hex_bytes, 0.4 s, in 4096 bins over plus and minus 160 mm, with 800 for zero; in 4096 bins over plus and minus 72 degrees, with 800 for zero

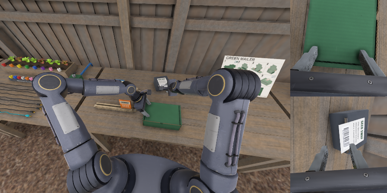R 171 594 583, -12 71 69, -12 -70 70, 44. L 21 610 399, 51 86 -4, -14 3 -99, 84. Base. Head 8 50. Camera 701, 0 77 64, 100 0 0

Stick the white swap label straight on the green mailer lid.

7FF80A8608008008009AA8008008008008008003BC800800800800800
